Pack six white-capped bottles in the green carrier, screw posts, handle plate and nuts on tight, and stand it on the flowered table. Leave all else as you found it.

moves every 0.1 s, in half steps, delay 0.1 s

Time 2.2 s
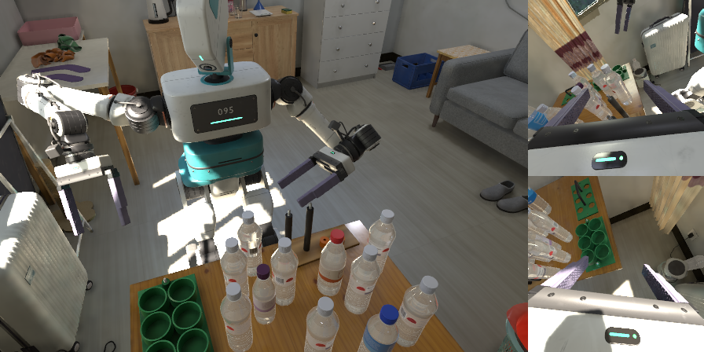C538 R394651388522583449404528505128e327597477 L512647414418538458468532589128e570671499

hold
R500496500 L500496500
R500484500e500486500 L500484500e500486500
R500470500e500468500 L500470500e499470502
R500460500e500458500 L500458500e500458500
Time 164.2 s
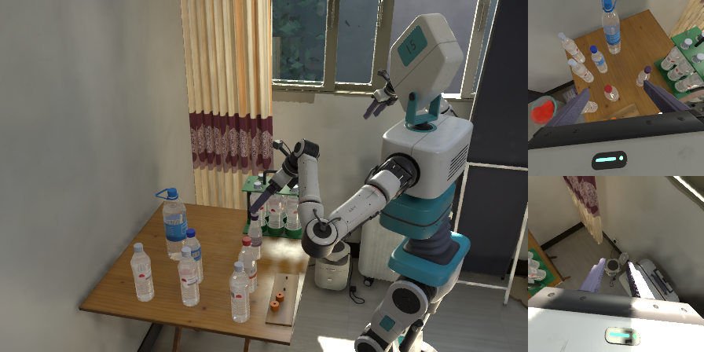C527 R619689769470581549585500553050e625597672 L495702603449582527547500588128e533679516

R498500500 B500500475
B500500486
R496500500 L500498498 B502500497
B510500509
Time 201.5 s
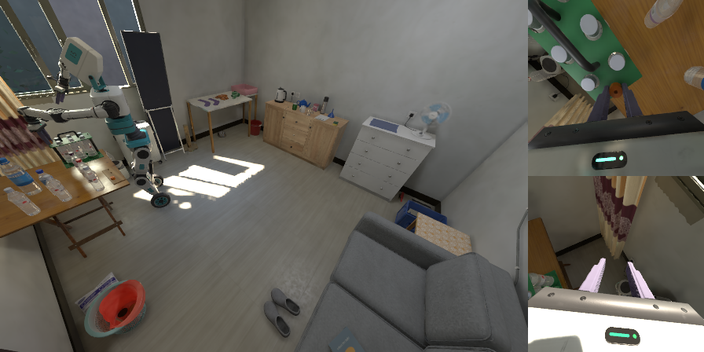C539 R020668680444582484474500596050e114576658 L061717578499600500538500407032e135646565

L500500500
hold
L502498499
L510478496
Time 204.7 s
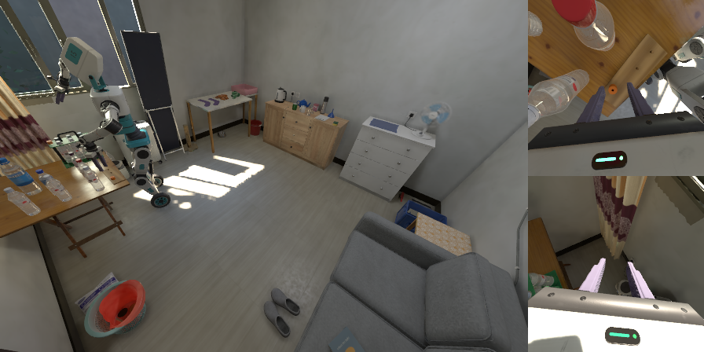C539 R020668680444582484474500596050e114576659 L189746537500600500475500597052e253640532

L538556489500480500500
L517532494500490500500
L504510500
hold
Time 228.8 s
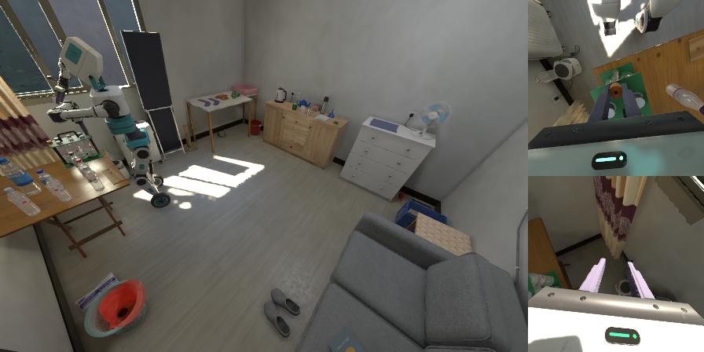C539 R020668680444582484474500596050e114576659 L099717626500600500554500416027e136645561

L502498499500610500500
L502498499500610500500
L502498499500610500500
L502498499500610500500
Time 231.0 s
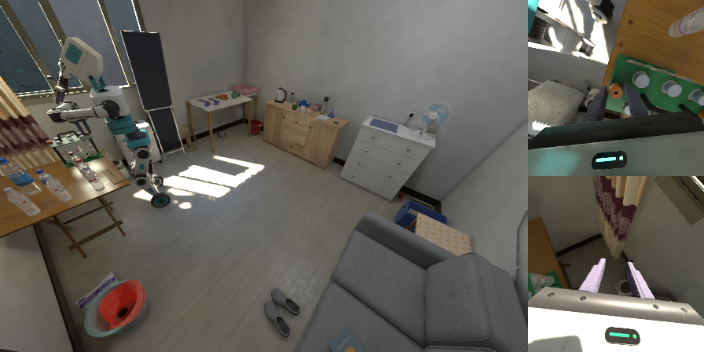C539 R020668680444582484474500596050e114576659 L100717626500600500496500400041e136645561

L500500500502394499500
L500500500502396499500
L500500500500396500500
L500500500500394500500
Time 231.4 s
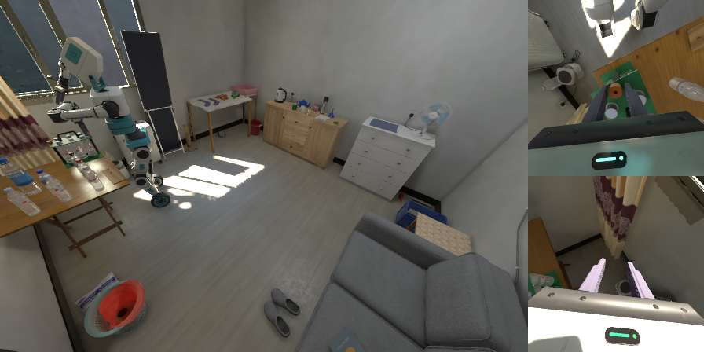C539 R020668680444582484474500596050e114576659 L100717626500600500561500421041e137646561

L501500502500394500500
L500500500500396500500
L500500500500396500500
L500500500500394500500
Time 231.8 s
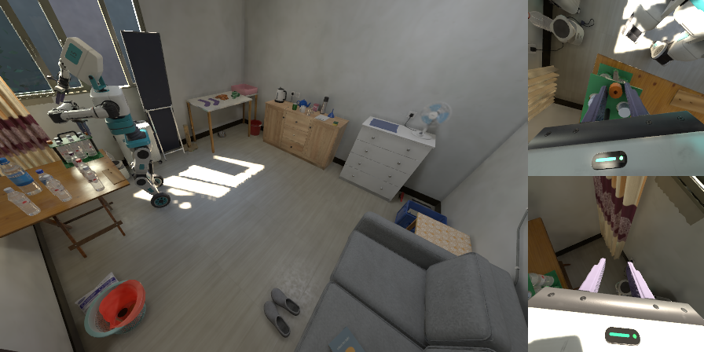C539 R020668680444582484474500596050e114576659 L100717626500600500599500489041e137646561

L500500500500394500500
L500500500500396500500e502512499
L500500500500396500500
L500500500500394500500
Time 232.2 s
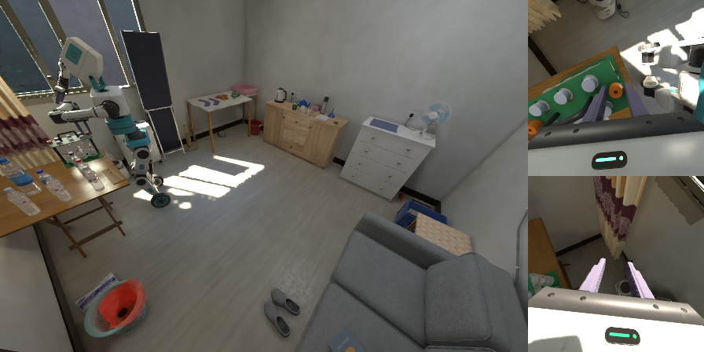C539 R020668680444582484474500596050e114576659 L100717627500600500571500571041e137648561

L500500500500394500500
L500500500500396500500
L500500500500396500500
L500500500500394500500
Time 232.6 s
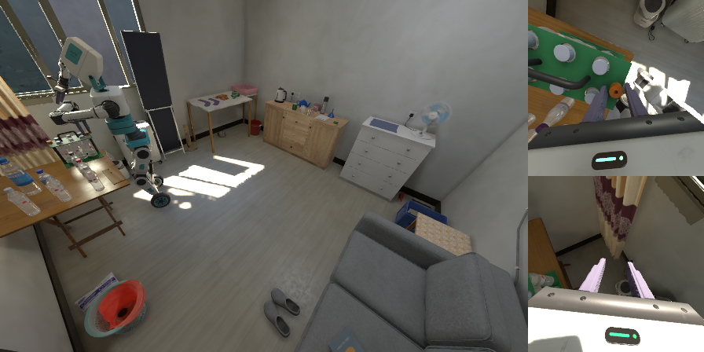C539 R020668680444582484474500596050e114576659 L100717627500600500508500600041e137649561

L500500500500394500500
L500500500500396500500
L500500500500396500500e501514502
L500500500500394500500
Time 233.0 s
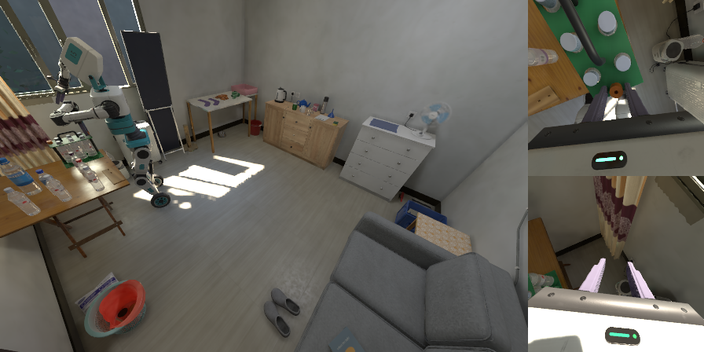C539 R020668680444582484474500596050e114576659 L100717626500600500434500575041e137651561

L500500500500394500500
L500502500500402500500
L500500500500440500500
L500500500500480500500
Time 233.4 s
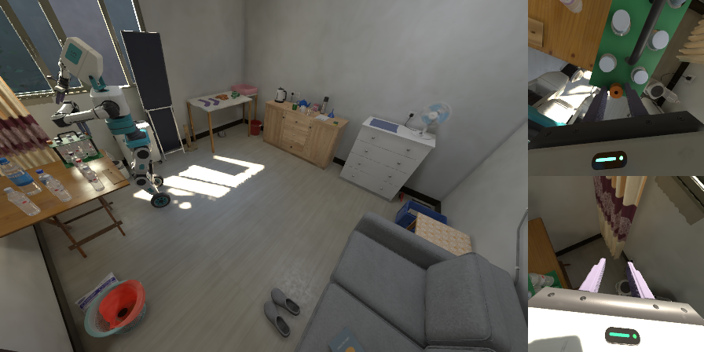C539 R020668680444582484474500596050e114576659 L100717626500600501400500507041e137654561

hold
hold
L500500500500500500460
hold
hold
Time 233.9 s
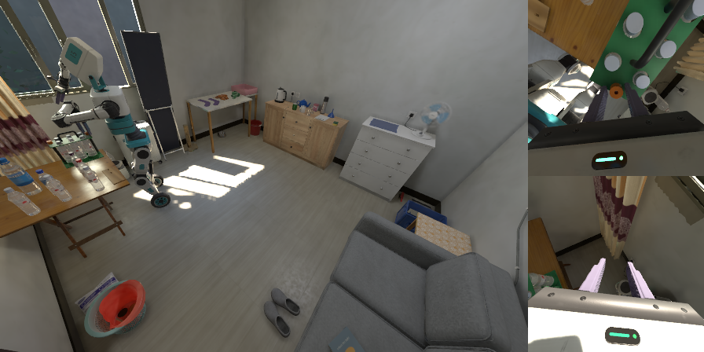C539 R020668680444582484474500596050e114576659 L100717626500600500400500498041e137654561

hold
hold
hold
hold
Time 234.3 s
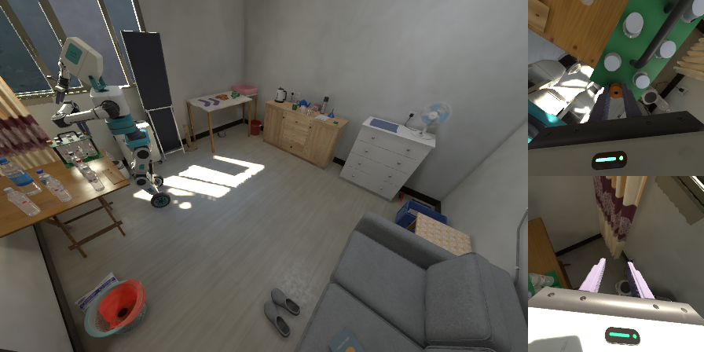C539 R020668680444582484474500596050e114576659 L100717626500600501400500498027e137654561

hold
L500500500500524500500
L500500500500566500500
L500500500500594500500
L500500500498604501500
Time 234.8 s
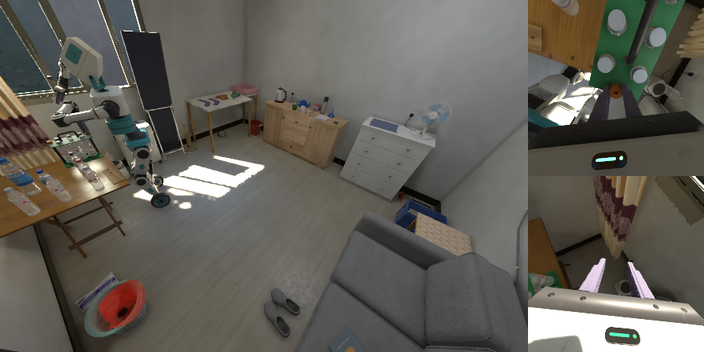C539 R020668680444582484474500596050e114576659 L099717626500600501405500530027e137653561

L502500499498606501500
L502500499500604500500
L502500499498604501500
L502500499498604501500
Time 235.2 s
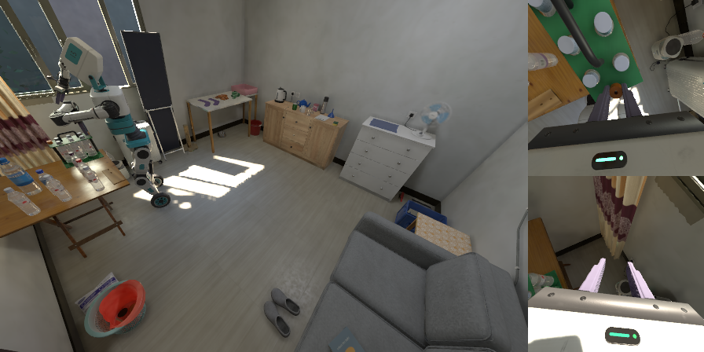C539 R020668680444582484474500596050e114576659 L099717627500600500464500593027e137650561

L502500499500604500500
L502498499498606501500
L502498499498606501500
L502498499500604500500
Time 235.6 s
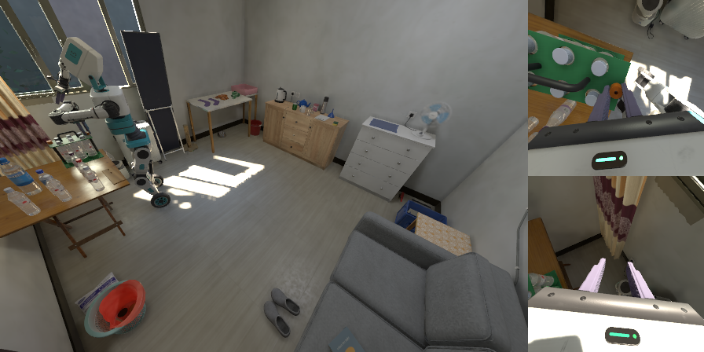C539 R020668680445582484474500596050e114576659 L099717627500600500541500591027e137648561

L502498499501604502500
L502498499501606502500
L502498499500606500500
L502498499500604500500
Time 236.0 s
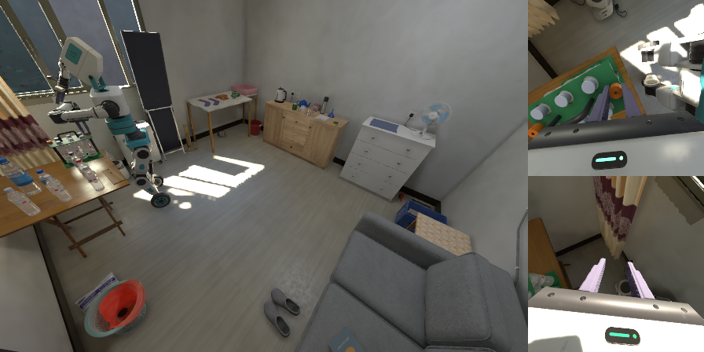C539 R020668680445582484474500596050e114576659 L100717627500600500594500534027e136647561

L501498497501604502500
L501498497500604500500
L499498498500604500500
L501498497500604500500
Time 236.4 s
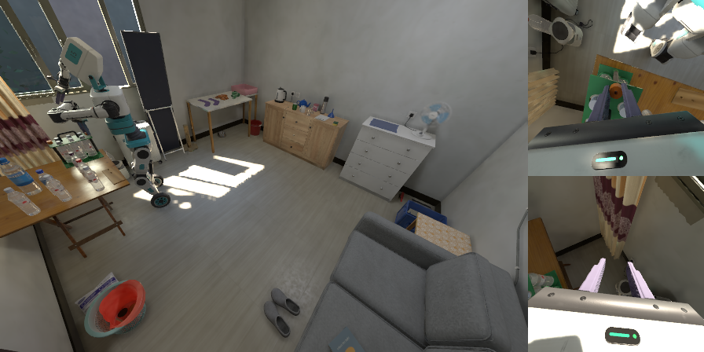C539 R020668680444582484474500596050e114576659 L100717627500600500594500466027e136646561

L500498500500604500500
L499498498500604500500
L499498498500582500500
L499498498502540499500
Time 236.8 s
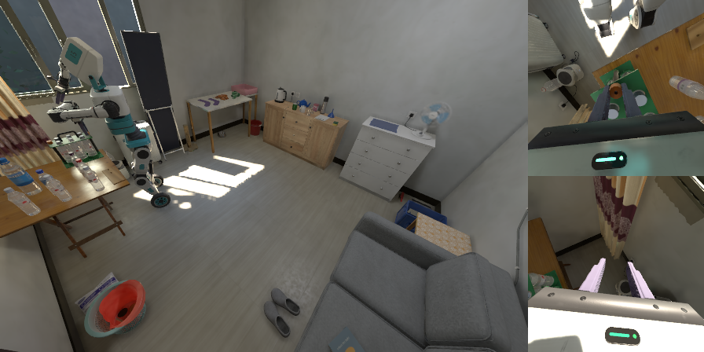C539 R020668680444582484474500596050e114576659 L100717627500600500540500408027e136645561

hold
L499498498500504500500
hold
L499498498500528500500
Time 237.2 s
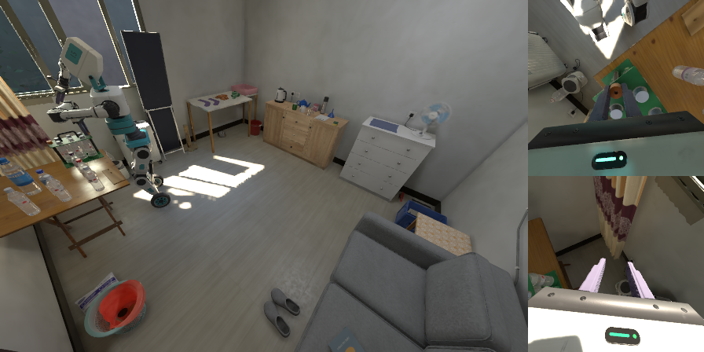C539 R020668680444582484474500596050e114576659 L100717627500600500536500407027e136645561

L499498498500572500500
L499498498500602500500
L500498500500612500500
L500498500501590502500
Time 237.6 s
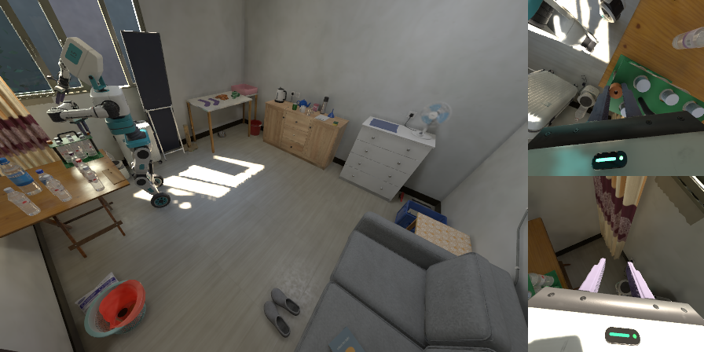C539 R020668680444582484474500596050e114576659 L100717626500600500484500401027e136644561

L502498499500548500500
hold
L500498500500506500500
hold
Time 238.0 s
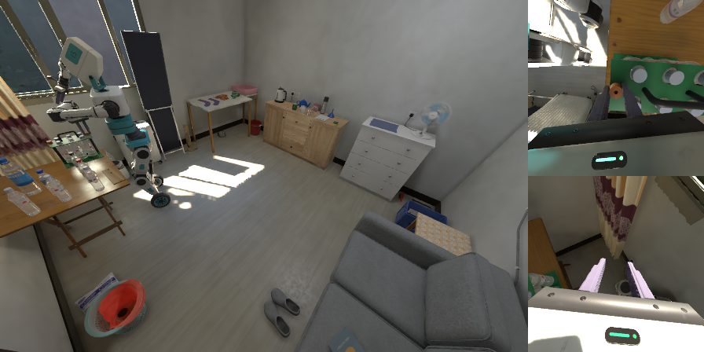C539 R020668680444582484474500596050e114576659 L100717627500600500456500410028e136644561

L500498500500504500510
L500498500500504500508
hold
hold
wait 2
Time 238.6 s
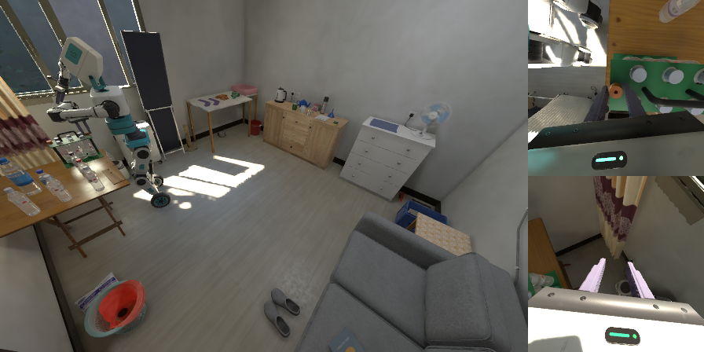C539 R020668680444582484474500596050e114576659 L100717626500600500454500411036e136644561

R500498484 L501486497501498502500
R501492455498498504500 L501462495501494502500
R499486430493490516500 L499450491505478504500
R497484422485480530500 L495456489511454510500
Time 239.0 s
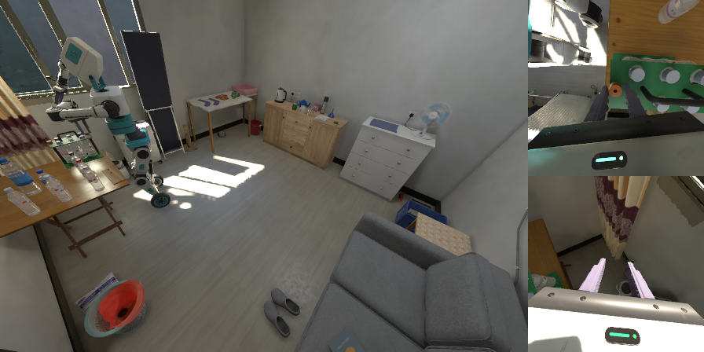C539 R020667673443580482472501596050e118576656 L100711626499600501458500409036e138641559

R497482422482474539500e510484524 L494464487517436513500
R499480421479470546500 L493468485522426513500e532506445
R497476418478470549500 L494468483526420512500
R495474426482476544500e469526472 L495472480531416509500
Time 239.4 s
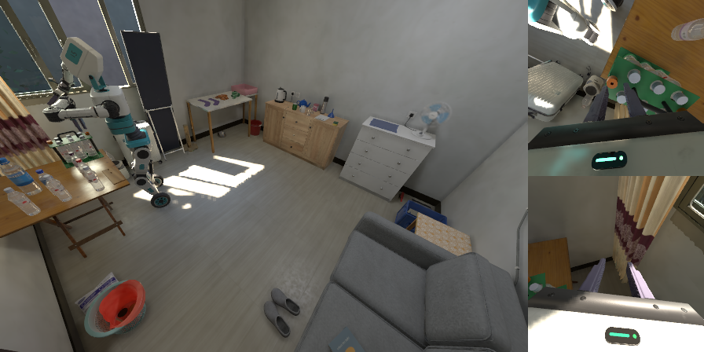C539 R020664655428556459453503588050e117576656 L098703623486598511506512401036e145641547

R498478436487482532500e479522478 L493474481535416507500
R500486458492490517500e489512486 L494474483540418504500
L496476482543420502500
L495478480546420498500
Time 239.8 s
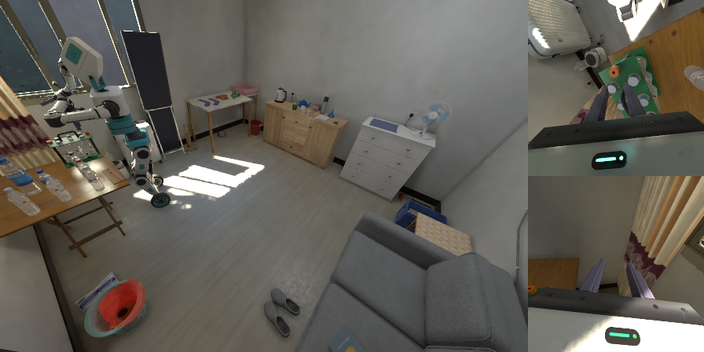C539 R019660644424537447443500582050e114579653 L097697618470592524561538430036e156645536

L495480480549422496500
L494484478552426494500
L494486475556428492500
L494490475558430488500
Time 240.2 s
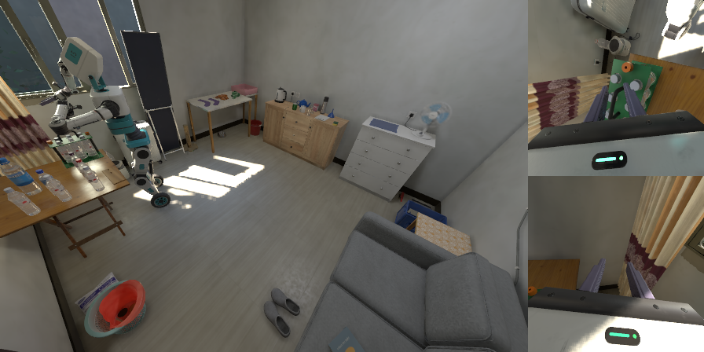C539 R019660644424537447443500582050e114579653 L096693614457583534585551484036e166652529

L494492475562434486500
R500500500 L494496475563438485500
L496500474567440483500
L495504477569444479500
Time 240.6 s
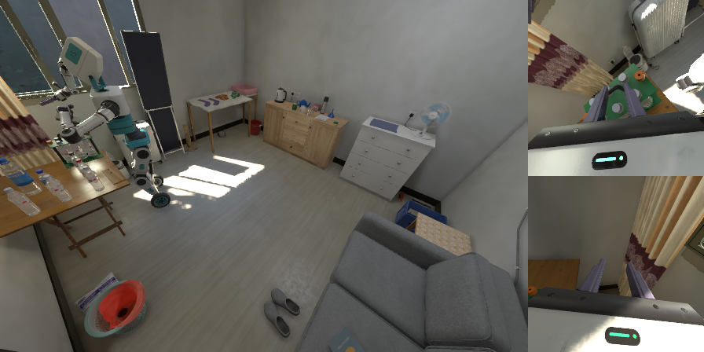C539 R019660644424537447443500582050e114579653 L095691609444570545581534549036e181664524

L495508477571448478500
L495512477573450477500
L496512479574454476500
L496514479576458475500
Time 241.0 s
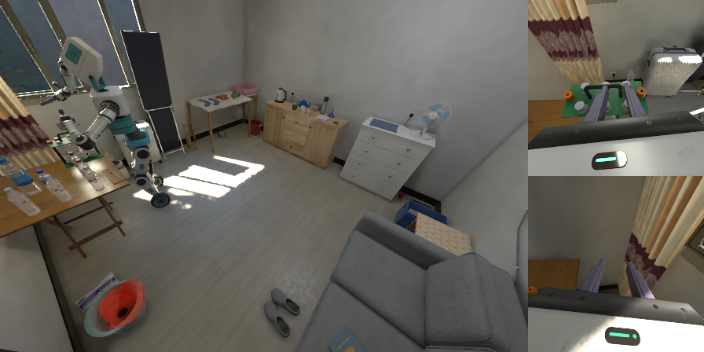C539 R019660644424537447443500582050e114579653 L094693603434553553554485583036e198675525

L496516479578462474500e559526513
L496518479579468473500
L495518477581472472500
L489522478582476469500
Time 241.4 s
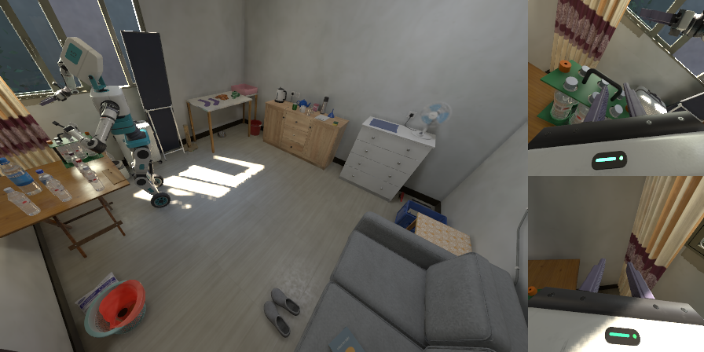C539 R019660644424537447443500582050e114579653 L093696599426533559522429567036e211681528

L484524482580480470500
L475520494565486476500
L472514508548492482500
L480506510527498491500
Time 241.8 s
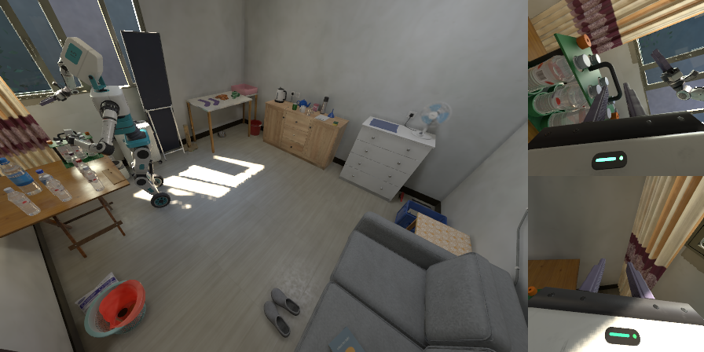C539 R019660644424537447443500582050e114579653 L089702595422513561495401514036e214693537

L493502504
hold
hold
L484502512
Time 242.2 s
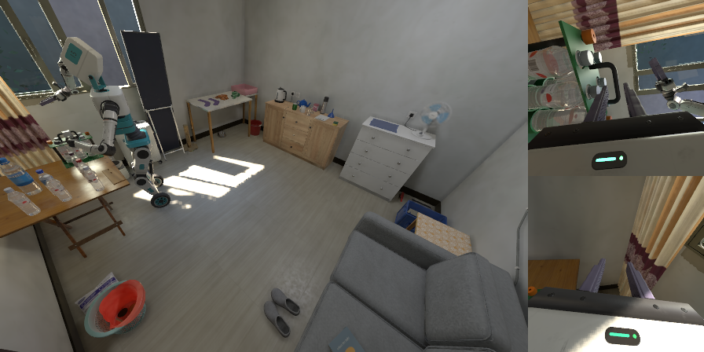C539 R019660644424537447443500582050e114579653 L087702596422510562492400506036e213695538

L471504525
L463506532
L460506531
L462504530
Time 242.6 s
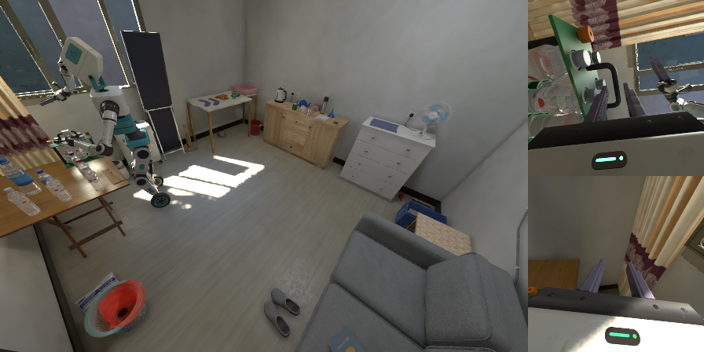C539 R019660644424537447443500582050e114579653 L082703601422510562492401506036e207696539

L467504527
L473504521499498498500
L479504515
L489502509
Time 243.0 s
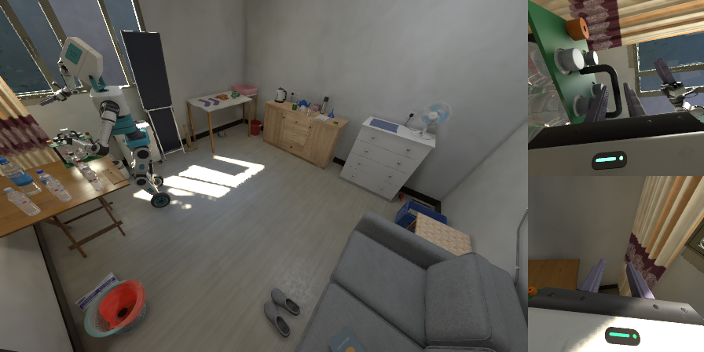C539 R019660644424537447443500582050e114579653 L075704606422510562492401506036e198696540

hold
hold
hold
L499500498498500501464
hold
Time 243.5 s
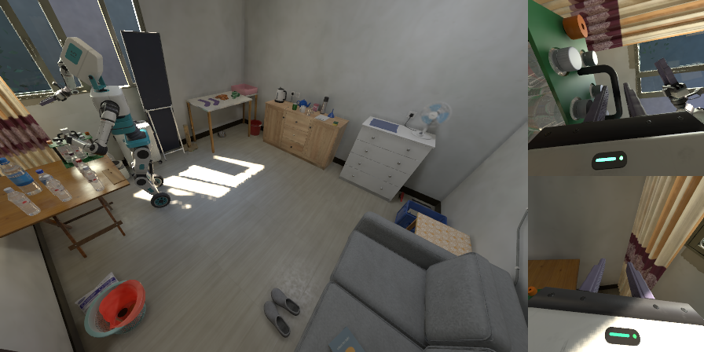C539 R019660644424537447443500582050e114579653 L073704608422511561491401507036e196696540

hold
hold
hold
hold
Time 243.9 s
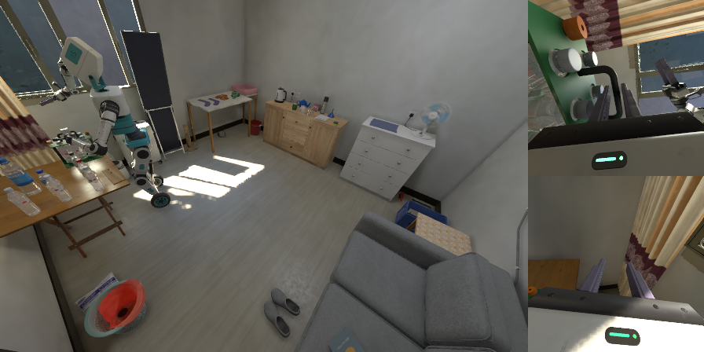C539 R019660644424537447443500582050e114579653 L073704607422511561492401507013e196696540

hold
hold
L500494500
L500478500503500501500
L500462500
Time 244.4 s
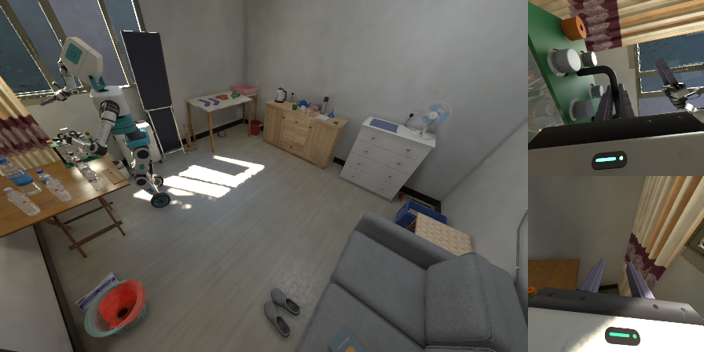C539 R019660644424537447443500582050e114579653 L073704607422511561492401507013e196696540

L500446500503500505500
L500428500504502507500
L498416501505500509500
L500414500505500509500
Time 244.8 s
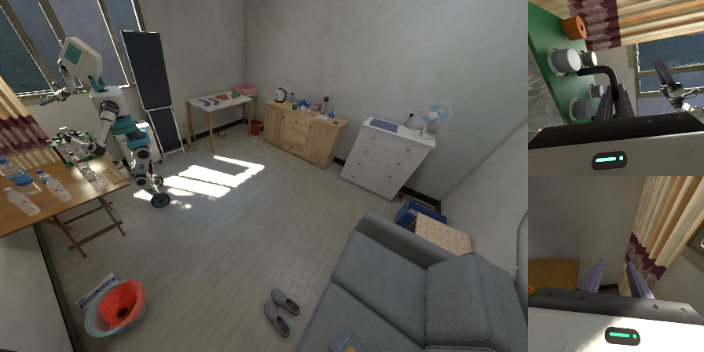C539 R019660644424538447443500582050e114579653 L073700607422510562492401506013e196694537

L502424499
L500434500
L500456500
hold
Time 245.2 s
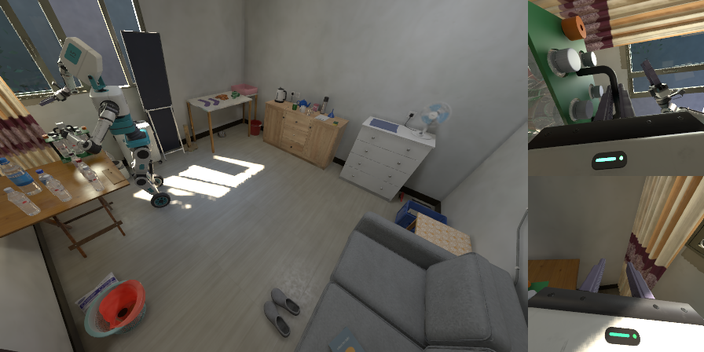C539 R019660644424538447443500582050e114579653 L073690608422507562494400504013e194687533

hold
hold
L500470496501498506500
Re498496508
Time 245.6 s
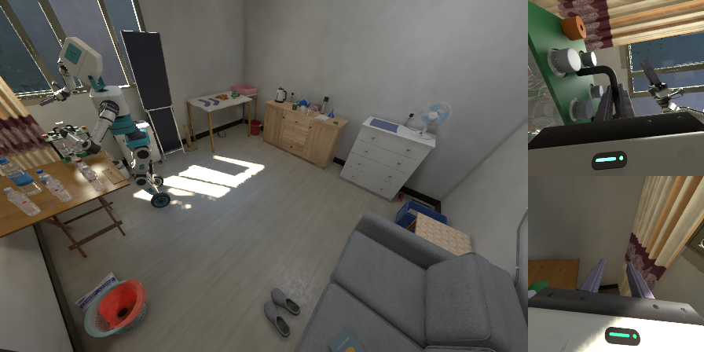C539 R019660644424538447443500582050e114579653 L073690608422507563494400504013e194688533

Re496488521
L501470497
hold
hold
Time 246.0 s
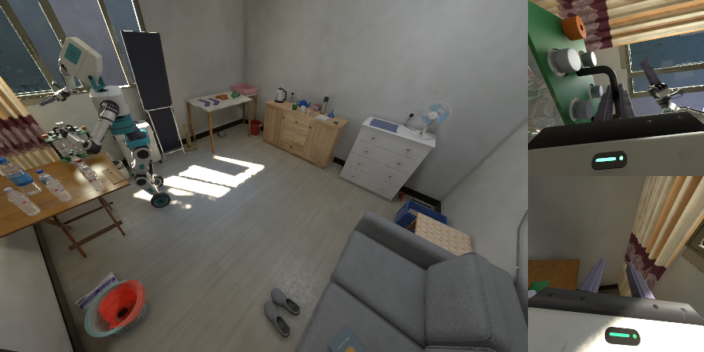C539 R019660644424537447443500582050e114578655 L073690608422507563494400504013e194688533

hold
B497500500
B489500500
B478500500
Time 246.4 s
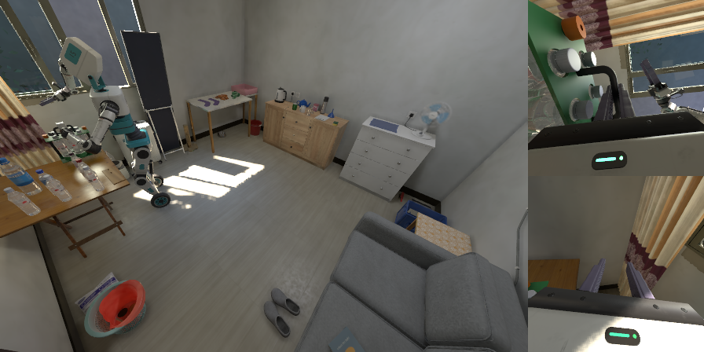C539 R019660644424538447443500582050e115578657 L074690608422507562495400504013e195688535

B466500500
B455500501
B446500501
B441500501
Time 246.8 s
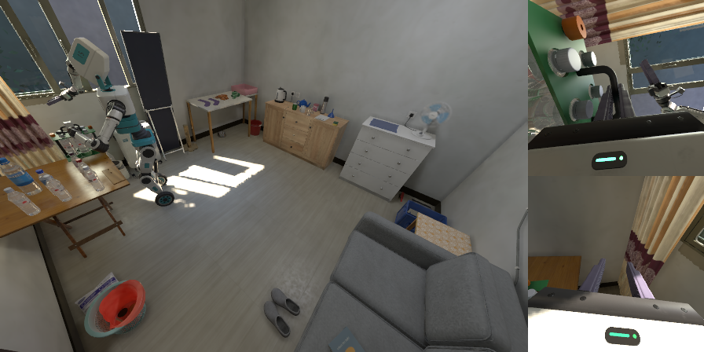C539 R033660653424538447443500582050e131578667 L087690617422507562495400504013e211688545

B438500501
B437500501
B438500501
B443500500
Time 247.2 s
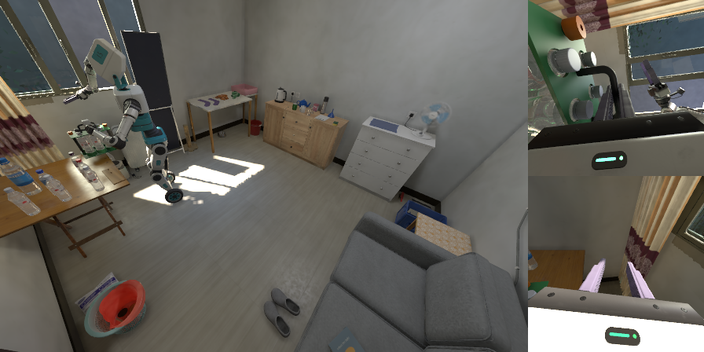C539 R056660669424537447443500582050e153578683 L110690633422507562494400504013e234688561

B449500500
B458500501
B468500501
B479500500
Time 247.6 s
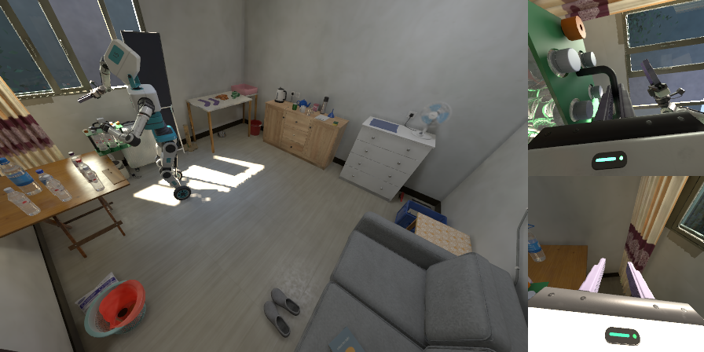C539 R072660680424537447442500582050e167578692 L127690645422507562494400504013e247688570

hold
B499500502
B501500506
B500500511
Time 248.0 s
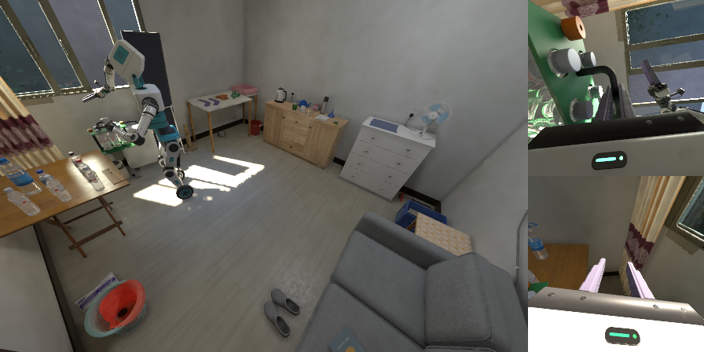C539 R076660682424538446442500582050e171578694 L131690647422507562494400504013e253688574

B500500516
B500500521
R504498500 B500500525
B499500530
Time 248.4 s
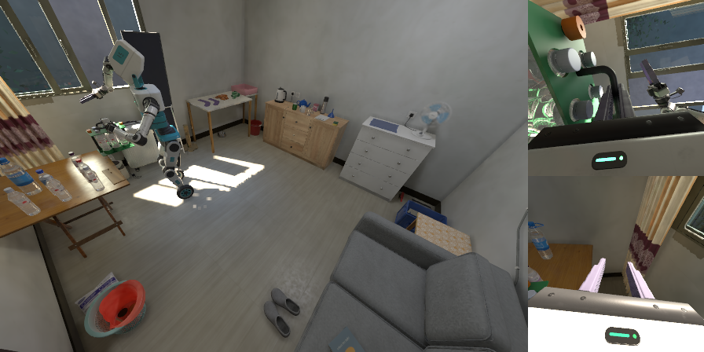C539 R077660673427538442438500578050e171578690 L133690641418507557494400503013e260688575

L500468493500498504500 B499500534
L501470495 B500500539
R503496501 B500500543
Re497496507 B500500547
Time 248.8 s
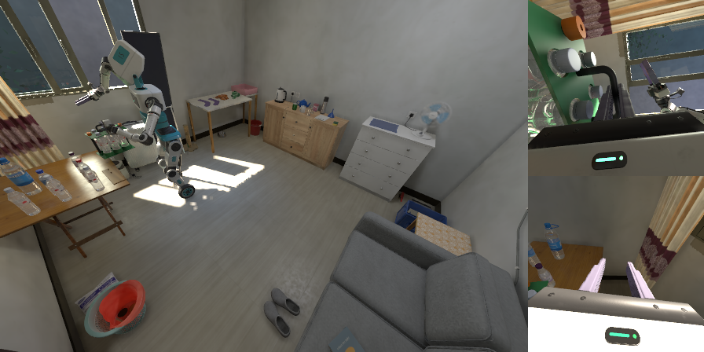C539 R080660655434538435430500571050e171578682 L140690629412507548494400503013e273688578

B500500550
B500500554
L502470496 B500500558
R505496501 B500500562
